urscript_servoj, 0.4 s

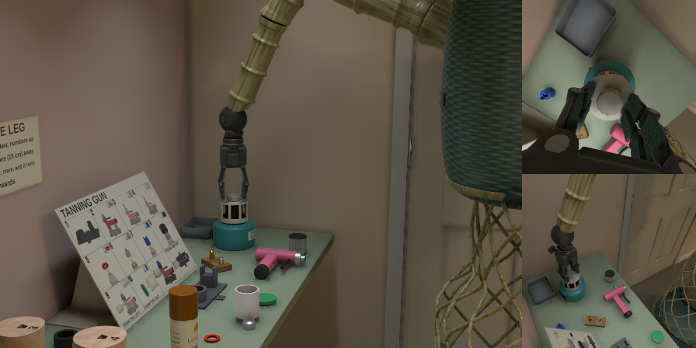R joints 118 22 -9 90 -4 -25 60, 737 -505 173, 1 0 -100, -99 -17 0, 54. Torso joints 844. Camera 470 1517 658, 9 -97 -21, -100 -9 0
servoj([2.0538, 0.3819, -0.1602, 1.5764, -0.0701, -0.4349, 1.0546])
rq_move(132)
set_torso([0.844])

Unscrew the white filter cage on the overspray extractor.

servoj([2.0224, 0.2629, -0.2811, 1.5763, 0.3236, -0.4499, 1.6390])
